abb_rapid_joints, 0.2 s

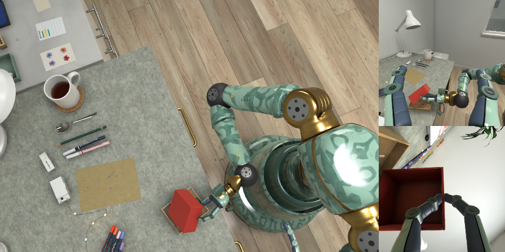R joints 51 40 -74 136 -36 -69 28, 420 -23 102, 95 30 2, -24 72 65, 0, tips 0 -2 96, 0 5 96. L joints 63 35 2 138 -82 72 -77, 314 70 339, 31 -95 -7, -95 -31 0, 83, tips 0 50 96, 0 -49 97. Torso joints 216. Camera 431 -58 1047, -9 -21 -97, -92 39 0
T_ROB_R: MoveAbsJ [50.9,39.8,-74.5,136.1,-35.5,-69.5,27.9], vmax, fine, tool0;
T_ROB_R: g_MoveTo 0.0;
T_ROB_R: Set_thumb [0.0,-2.5,95.9];
T_ROB_R: Set_index [0.0,5.3,95.9];
T_ROB_L: MoveAbsJ [63.2,35.4,1.7,138.0,-81.8,72.5,-76.9], vmax, fine, tool0;
T_ROB_L: g_MoveTo 83.2;
T_ROB_L: Set_thumb [0.0,49.7,96.4];
T_ROB_L: Set_index [0.0,-49.4,96.7];
Set_torso [216.3];

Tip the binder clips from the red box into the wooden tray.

T_ROB_R: MoveAbsJ [50.1,39.7,-75.6,135.8,-40.0,-68.8,27.4], vmax, fine, tool0;
T_ROB_R: Set_thumb [0.0,17.9,80.6];
T_ROB_R: Set_index [0.0,-22.4,73.7];
